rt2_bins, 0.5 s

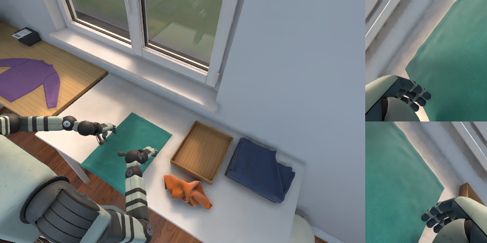R 459 -116 34, 0 0 -100, 100 -2 0, 51, tips 12 8 104, 17 71 106, 3 71 105, -11 71 102. L 464 138 33, -1 1 -100, -100 4 1, 50, tips 13 -8 105, 18 -71 105, 3 -71 105, -10 -71 102. Base. Camera 86 -461 1028, 55 25 -80, 50 -86 7

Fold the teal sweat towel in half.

0 128 128 111 128 128 128 94 128 128 128 128 128 128 128 128 128 128 128 128 128 128 112 128 128 128 97 128 128 128 128 128 128 128 128 128 128 128 128 128 128 128
